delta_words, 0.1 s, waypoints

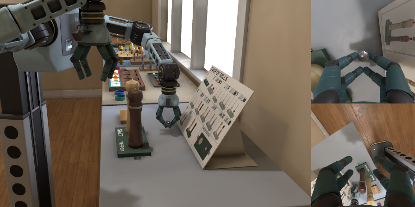R -160 200 873, 0 100 0, -95 0 32, 48, tips 18 -32 131, 19 32 131, -19 32 131, -19 -32 131. L 57 501 1273, 0 100 0, 99 0 -10, 19, tips 19 17 130, 19 -18 131, -19 -6 127, -19 7 127. Base. Camera 542, 0 31 95, 100 -1 0

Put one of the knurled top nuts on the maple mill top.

R left 1 tipaway 0 open 1t500500499i500500500m500500500r500500500 L left 14 up 80 near 4 ccw 14 close 14t500491497i500515495m500503499r500497499 B500500500
